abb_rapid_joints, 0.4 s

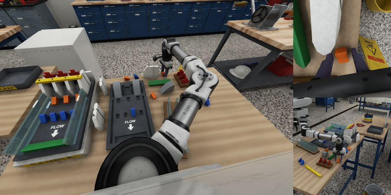R joints 55 97 -94 62 -82 90 -94, 838 -263 23, 0 0 -100, 98 19 0, 44. Torso joints 523. Base. Head -10 52. Camera 244 -14 508, 61 -11 -78, -18 -98 0
MoveAbsJ [54.7,96.6,-93.8,61.7,-82.3,89.6,-94.3], vmax, fine, tool0;
g_MoveTo 43.8;
Set_torso [522.9];
Set_base [0.0,0.0,0.0];
Set_head [-10.4,51.5];

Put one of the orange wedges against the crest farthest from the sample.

g_MoveTo 4.8;
